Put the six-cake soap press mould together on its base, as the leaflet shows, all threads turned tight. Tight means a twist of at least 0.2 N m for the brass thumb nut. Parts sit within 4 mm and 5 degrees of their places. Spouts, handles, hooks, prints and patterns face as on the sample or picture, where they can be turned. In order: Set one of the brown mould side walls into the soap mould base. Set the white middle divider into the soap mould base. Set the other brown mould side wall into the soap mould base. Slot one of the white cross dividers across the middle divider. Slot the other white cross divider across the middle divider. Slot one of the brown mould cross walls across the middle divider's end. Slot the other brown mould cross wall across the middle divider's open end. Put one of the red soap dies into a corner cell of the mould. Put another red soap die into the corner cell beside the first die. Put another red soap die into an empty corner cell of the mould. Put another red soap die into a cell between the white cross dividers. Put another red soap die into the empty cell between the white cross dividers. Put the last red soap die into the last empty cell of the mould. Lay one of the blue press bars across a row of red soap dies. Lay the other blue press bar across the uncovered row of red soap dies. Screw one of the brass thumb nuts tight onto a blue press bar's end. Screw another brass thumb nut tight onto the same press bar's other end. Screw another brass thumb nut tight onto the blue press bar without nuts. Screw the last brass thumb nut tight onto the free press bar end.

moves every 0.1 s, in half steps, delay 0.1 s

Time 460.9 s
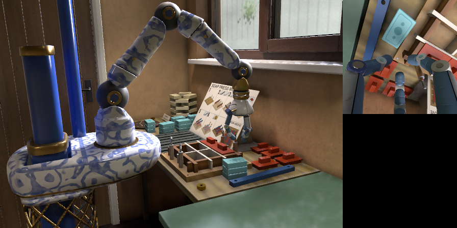C512 R562581523500600503467497594032t500476646i521512646m479512646e498469522

hold
R509504504500504500500m499501500
R521510508500510500500
R540518516498520501500
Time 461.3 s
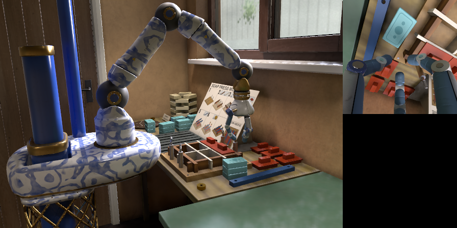C512 R564582523500600503470497595032t500476646i521512646m479512646e500471523

R555524523498530501500
R568532529497536499500
R575534532499538498500
R575536532499538498500
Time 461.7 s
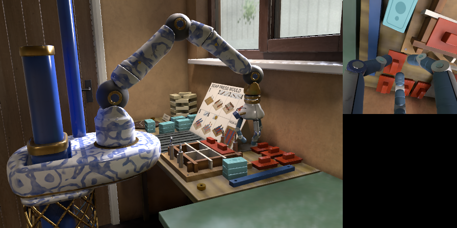C512 R578588529499600501493499600033t500476646i521512646m478513646e510482528

R569538531499536498500
R557538526499530498500
R543536518499522498500
R527530510501514497500
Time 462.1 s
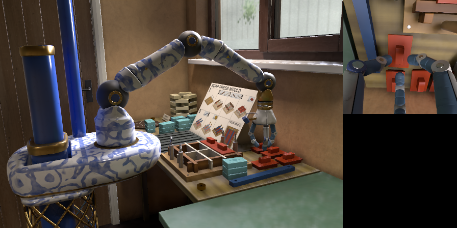C512 R590596534499600500515500599033t500476646i521512646m478513646e519496532

R514522504
R505510501499502498500
hold
R500500500
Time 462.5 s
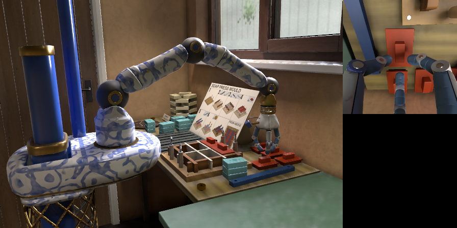C512 R592599535500600500518500598033t500476646i521512646m478513646e520500533

hold
R499502498
R500512500502500499500
R501522502
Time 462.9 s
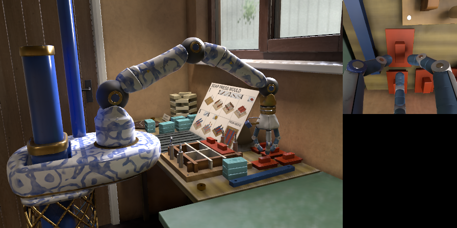C512 R592600535500600500518500598033t500476646i521512646m478513646e520500533

R503530501
R500532500
R500528500
R500520500
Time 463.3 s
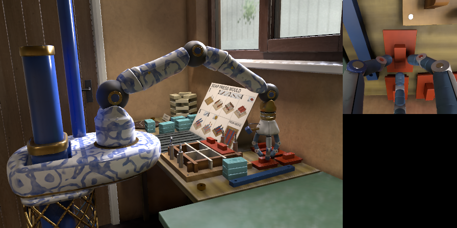C512 R592606535500600500518500598033t500476646i521512646m478513646e522503532

R500512500
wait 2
Rt500502500i498499500m502499500
Rt500504500i496498500m504498500
Rt500504500
